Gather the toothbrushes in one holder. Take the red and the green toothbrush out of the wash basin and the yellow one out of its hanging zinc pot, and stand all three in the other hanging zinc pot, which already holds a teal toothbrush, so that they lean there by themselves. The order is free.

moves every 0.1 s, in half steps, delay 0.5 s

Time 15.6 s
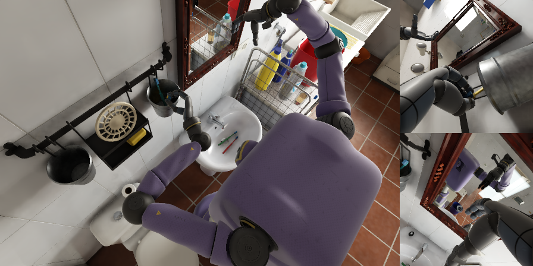C563 R555640426499600500426499568083t517489604i526592607m507592607e634640413 L486669368410499543459534415006t517472605i526450606m507450606e470667270

R529602495494506505500t500512500i500488500m500488500 Lm500490500
R529604495494506505500t500511500i500488500m500488500 Lt500504500m500494500
R528604493494506505500t500502500i500497500m500499500 L500496496
R528606493494506505500t501514497i500490497m500495498 L499482489
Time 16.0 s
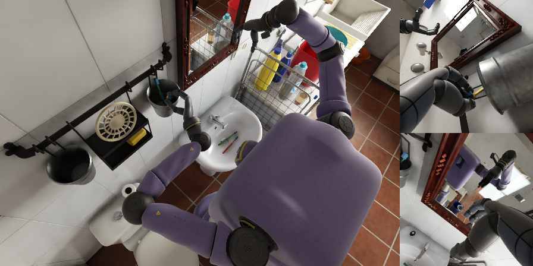C563 R557652426497600498428499570063t517501606i526579607m507579607e639645414 L486669368410499543459534415010t517474606i526449606m507449606e470667270

R529606495494508505500t500502500i500496500m500496500 L498464481
R529606495494508505500t500502500 L495450471503500501500
R528606493494506505500t500508499i500493499m500497500 L491448462505502502500
R528606493494506505500t500499500i500499500m500499500 L474478446512504505500
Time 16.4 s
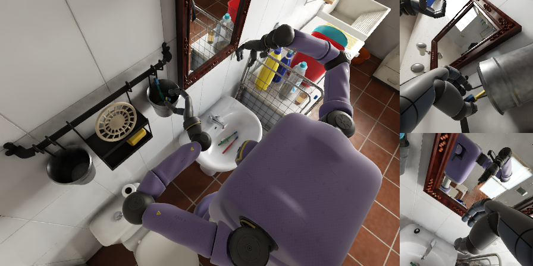C563 R563674426493600494431500573034t517515606i526565607m507565607e652655413 L486668368410499543459534415026t517481606i526439606m507439606e470667270

R529604495494506505500i500501500m500501500 L458512432515506508500e482520409
R526604494494506505500 L457536421515506508500e489532399
R526602494495508504500 L464538417515504508500e497534403
R527598496495508504500 L472536425512502507500e503528414
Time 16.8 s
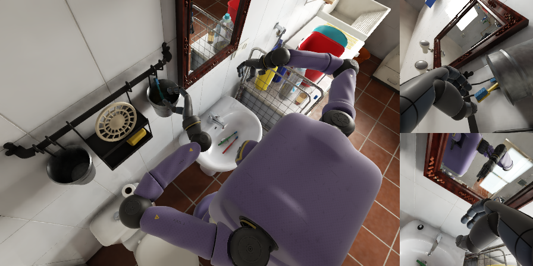C563 R569698425489599490435501576025t517520605i526561607m507561607e664661408 L486661364410498543459535416026t517481606i526439606m507439606e469664267

R525588497495506504500 L477532434510502506500
R521574498495504504500 L481526447508502507500
R516560497496504502500 L484522454507500505500
R512542497498504501500 L488516466
